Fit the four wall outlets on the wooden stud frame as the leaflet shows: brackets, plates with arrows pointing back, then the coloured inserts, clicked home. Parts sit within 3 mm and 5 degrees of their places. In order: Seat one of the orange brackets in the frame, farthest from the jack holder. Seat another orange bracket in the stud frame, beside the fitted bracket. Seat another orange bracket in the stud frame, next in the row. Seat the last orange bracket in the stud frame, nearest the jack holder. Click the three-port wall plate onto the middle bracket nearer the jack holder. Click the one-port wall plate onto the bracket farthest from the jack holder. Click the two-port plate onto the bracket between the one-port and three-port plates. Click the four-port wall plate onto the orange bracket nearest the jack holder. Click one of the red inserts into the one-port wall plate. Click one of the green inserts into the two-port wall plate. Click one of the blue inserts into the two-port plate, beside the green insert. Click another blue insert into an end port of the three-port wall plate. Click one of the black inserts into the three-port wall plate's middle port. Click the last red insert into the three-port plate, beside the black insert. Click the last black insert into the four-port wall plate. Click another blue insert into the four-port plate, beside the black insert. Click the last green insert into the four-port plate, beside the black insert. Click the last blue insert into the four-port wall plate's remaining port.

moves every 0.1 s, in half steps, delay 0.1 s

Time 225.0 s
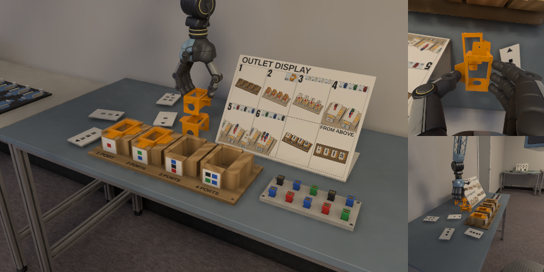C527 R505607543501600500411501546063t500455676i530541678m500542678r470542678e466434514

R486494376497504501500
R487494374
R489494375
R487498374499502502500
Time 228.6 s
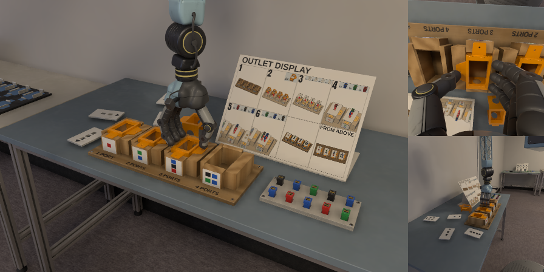C527 R499621484503600499413503550065t500454676i530542678m500542678r470543678e494436484

hold
Ri500504500
hold
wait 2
R500494500
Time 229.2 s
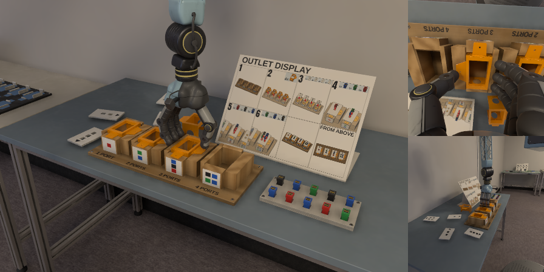C527 R499621484503600499413503550075t500449676i530548678m500548678r470548678e494436484

R500486500500502500500
R499480506500512500500
R500478513500524500500
R500482527500544500500
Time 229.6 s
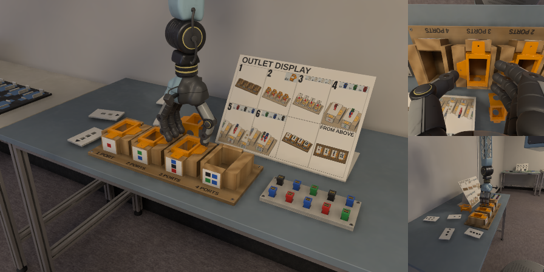C527 R499618485503600499417503555075t500449676i530548678m500548678r470548678e493434484

R502488537499562502500
R503494546499576502500
R504498548500584500500
R505500551500588500500
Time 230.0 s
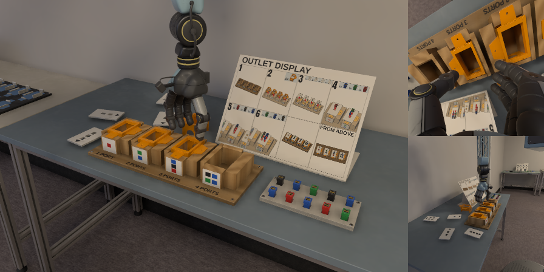C527 R500615493501600498453502588075t500449676i530548678m500548678r470548678e488431489

R505500551500588500500e459508554
R504500553500586500500e448510562
R504500553501586498500e442512565
R503502550501588498500e436516569
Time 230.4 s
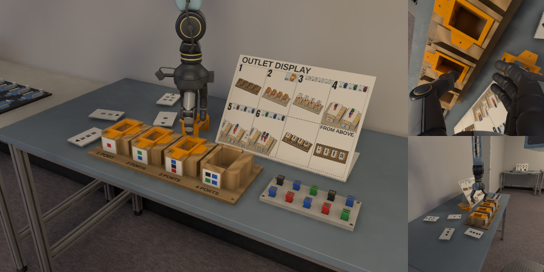C527 R500615505500600498517502598075t500449676i530548678m500548678r470548678e479433501

R504502548501586498500e432520569
R504502548503584499500e431524565
R504500548503580499500e432524559
R504500546500578500500e437528552
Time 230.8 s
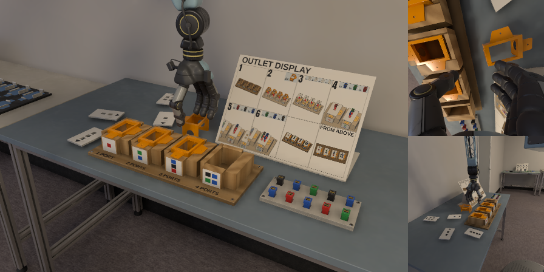C527 R501616515499600499574501567075t500449676i530548678m500548678r470548678e465437516

R503500544500576500500e441524545
R504500544501576498500e445528540
R502502543501574498500
R503500541501572498500
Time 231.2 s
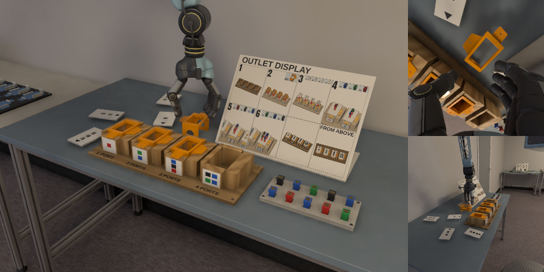C527 R502616525499600500599501516075t500449676i530548678m500548678r470548678e451443526

R503500539501570498500
R502500537501564498500e457528526
R502500528500548500500e466522519
R500500518500530500500
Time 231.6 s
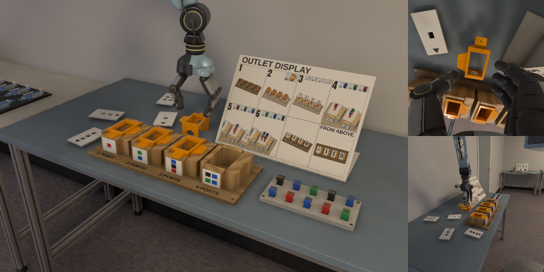C527 R502616533499600500594501467075t500449676i530548678m500548678r470548678e441449532

R503500508501514498500
hold
R498500499500500500500
hold
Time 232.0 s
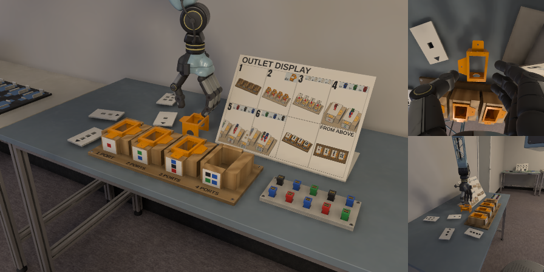C527 R502616535499600500591501458075t500449676i530548678m500548678r470548678e439450534

hold
R500502500
R500510500
R502522501500498500500
R502536501
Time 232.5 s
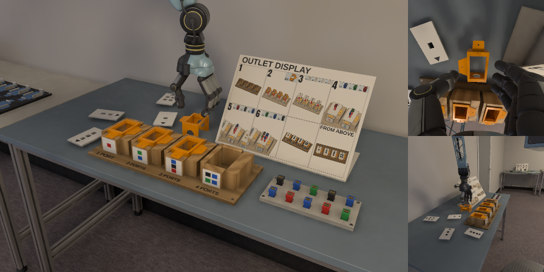C527 R502617535499600500591501458075t500449676i530548678m500548678r470548678e439451534

R501544503500498500500
R499534502
R498520499
R500508500
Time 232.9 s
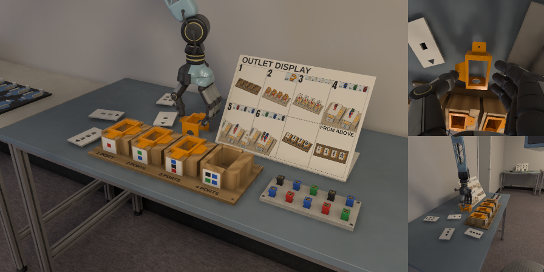C527 R502625535499600500591501459075t500449676i530548678m500548678r470548678e441458534

hold
hold
hold
Rt500503500i500496500m500496500r500496500
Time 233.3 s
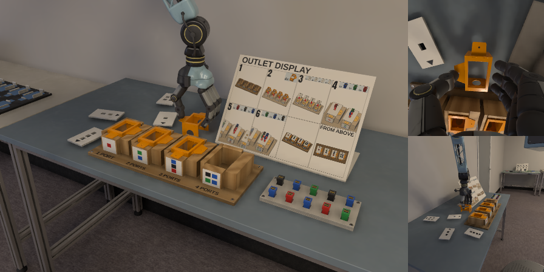C527 R502626535499600500591501459076t500449676i530548678m500548678r470548678e442458534

Rt500505500i500495500m500495500r500495500
Ri500495500m500495500r500495500
Rt500505500i500495500m500495500r500495500
Rt500505500i500495500m500495500r500495500
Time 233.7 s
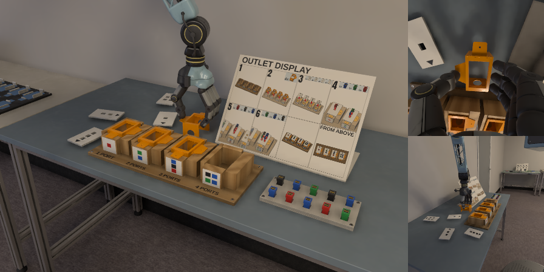C527 R502626535499600500591501459068t500452676i530544678m500544678r470544678e442458533

Rt500505500i500495500m500495500r500495500
Rt500501500i500495500m500499500r500499500
Rt500506499i500498500m500498500r500498500
Rt500512498i500496499m500495499r500495499
Rt500516497i500494499m500493499r500493499
R500496500
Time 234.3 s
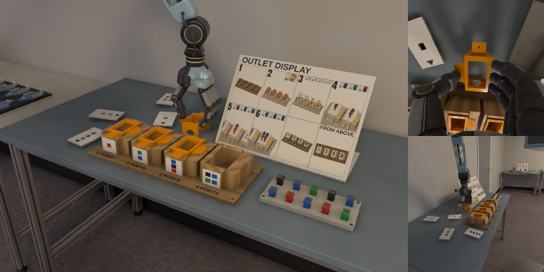C527 R502626535499600500591501459063t500454676i530541678m500541678r470541678e442458534

R500490500500498500500t500516497i500493499m500492499r500493499e495496502
R503476495500492500500e496484500
R504460487500484500500e501460494
R510444474500466500500e514442485
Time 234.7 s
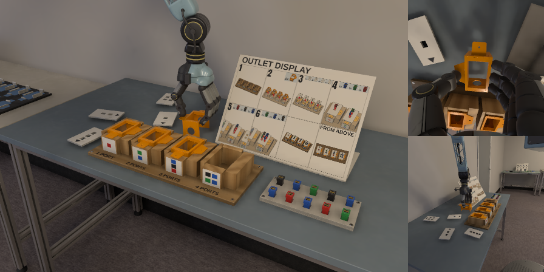C527 R503622535499600500593501463063t500454676i530540678m500540678r470541678e441457534

R514434458500446500500e525428474
R518434449499432502500e537422464
R518442444499426502500e540434462
R519452442499424502500
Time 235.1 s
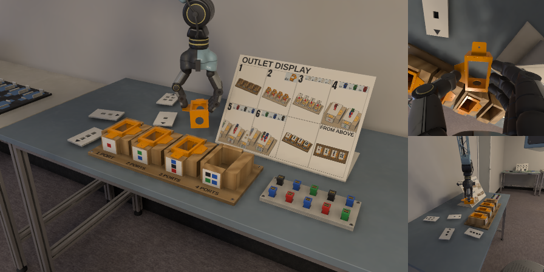C527 R506609525500600500600500504063t500454676i530540678m500540678r470541678e447442528

R519462441499424502500
R520468439499424502500
R521478437497422501500
R520484439497418501500e556468443
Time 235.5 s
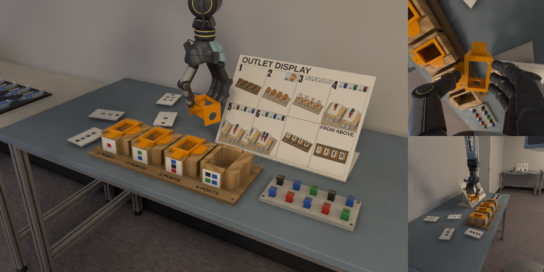C527 R510601513499600500581501558063t500454676i530540678m500540678r470541678e458429517

R520490439499416502500e561472436
R522494435499416502500e564474431
R523496433500416500500e568480422
R521498433499414502500e566482418
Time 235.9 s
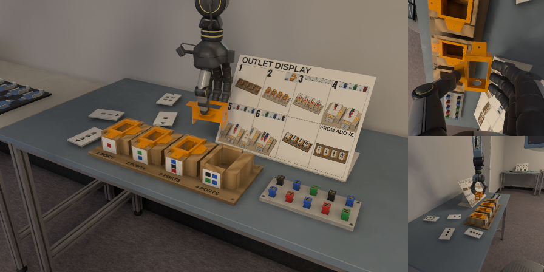C527 R515599499500600499530501595063t500454676i530540678m500540678r470541678e472422503

R521498433499412502500e562486417
R524498432500410500500e557488417
R522502431500410500500e553492417
R521506433500412500500e551498416
